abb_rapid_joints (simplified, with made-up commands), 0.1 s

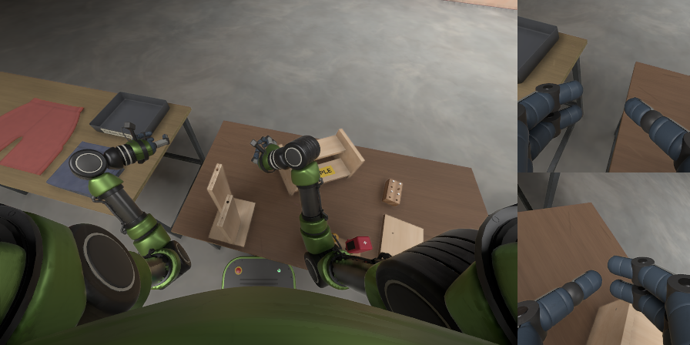R joints -20 4 134 30 -105 54, 521 -4 307, 80 27 -54, 57 -63 53, 5, tips 0 -10 142, 12 12 145, -12 12 145. L joints 39 6 127 68 -100 63, 550 371 327, 86 0 -51, 0 -100 0, 36, tips 0 27 145, 12 -26 147, -12 -26 147. Torso joints 668. Base. Head 0 60. Camera 99 1 857, 50 0 -87, 0 -100 0
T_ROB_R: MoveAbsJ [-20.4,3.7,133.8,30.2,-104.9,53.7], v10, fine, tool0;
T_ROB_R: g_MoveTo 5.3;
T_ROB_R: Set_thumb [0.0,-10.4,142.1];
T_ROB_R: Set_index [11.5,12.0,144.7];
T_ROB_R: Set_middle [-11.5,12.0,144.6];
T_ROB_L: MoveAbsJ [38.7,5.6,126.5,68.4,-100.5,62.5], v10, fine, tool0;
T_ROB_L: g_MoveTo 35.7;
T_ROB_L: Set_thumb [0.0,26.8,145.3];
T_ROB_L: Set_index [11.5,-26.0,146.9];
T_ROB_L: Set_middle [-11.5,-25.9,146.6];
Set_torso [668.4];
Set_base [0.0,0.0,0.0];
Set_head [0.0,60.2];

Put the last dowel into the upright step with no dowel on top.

T_ROB_R: MoveAbsJ [-23.1,10.6,135.5,20.2,-105.2,61.7], v400, fine, tool0;
T_ROB_R: g_MoveTo 0.0;
T_ROB_R: Set_thumb [0.0,-0.4,138.1];
T_ROB_R: Set_index [11.5,3.0,141.7];
T_ROB_R: Set_middle [-11.5,3.0,141.6];
T_ROB_L: g_MoveTo 35.8;
T_ROB_L: Set_thumb [0.0,27.1,145.3];
T_ROB_L: Set_index [11.5,-25.9,147.0];
T_ROB_L: Set_middle [-11.5,-26.1,146.1];
Set_head [-0.1,60.2];
